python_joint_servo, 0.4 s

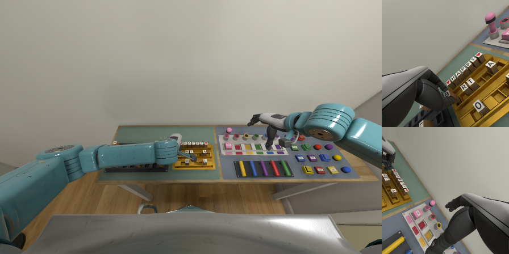R joints 27 70 -34 134 48 -66 39, 399 -272 202, 0 0 -100, 96 30 0, 96, tips 15 -12 123, 21 106 124, 4 106 125. L joints 50 27 -85 114 11 -89 86, 397 61 74, 0 0 -100, -100 -1 0, 3, tips 15 -35 124, 16 -60 125, 7 -45 62. Torso joints 396. Base. Head 0 53. Camera 115 0 625, 61 0 -80, 0 -100 0
right.servo_j([0.467, 1.229, -0.591, 2.335, 0.836, -1.149, 0.677])
right.gripper.move(0.096)
right.move_thumb(0.015, -0.012, 0.123)
right.move_index(0.021, 0.106, 0.124)
right.move_middle(0.004, 0.106, 0.125)
left.servo_j([0.869, 0.470, -1.490, 1.997, 0.192, -1.546, 1.498])
left.gripper.move(0.003)
left.move_thumb(0.015, -0.035, 0.124)
left.move_index(0.016, -0.060, 0.125)
left.move_middle(0.007, -0.045, 0.062)
torso.move(0.396)
base.move(0.000, 0.000, 0.000)
head.move(0.001, 0.920)

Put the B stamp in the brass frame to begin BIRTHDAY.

left.servo_j([0.858, 0.473, -1.496, 1.987, 0.179, -1.531, 1.502])
left.gripper.move(0.000)
left.move_thumb(0.016, -0.047, 0.120)
left.move_index(0.017, -0.049, 0.121)
